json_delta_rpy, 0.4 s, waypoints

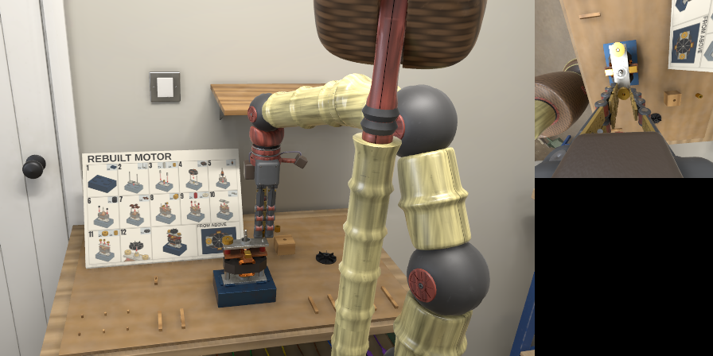R 517 61 192, 0 0 -100, 96 -28 0, 23. Base. Camera -439 520 766, 83 -40 -39, -42 -91 5

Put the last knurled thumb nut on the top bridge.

{"arm": {"position": {"x": -0.4, "y": -0.5, "z": -5.3}, "rotation": {"roll": 0.1, "pitch": -0.4, "yaw": -28.0}, "grip": 0.10}, "base": {"forward": -0.1, "left": 0.0, "turn_left": 0.0}}
